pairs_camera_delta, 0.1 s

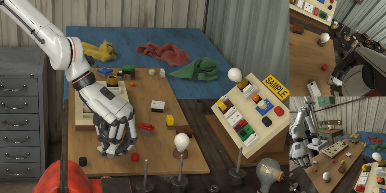R -87 138 1345, -5 91 41, 94 19 -29, 19, tips 21 46 176, 34 85 178, 9 86 177, -14 58 81, -31 59 74. Base. Camera 755, 6 -91 -41

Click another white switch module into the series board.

position x=-7 y=-29 z=+18 rotation rx=-0.3 ry=+4.8 rz=+2.8 grip=-15 thumb thumb_x=+2 thumb_y=+16 thumb_z=-5 index index_x=-2 index_y=-10 index_z=-3 middle middle_x=+0 middle_y=-8 middle_z=-3 ring ring_x=+0 ring_y=+2 ring_z=-2 little little_x=+0 little_y=+1 little_z=-2 | base forward=+0 left=+0 turn_left=+0.0
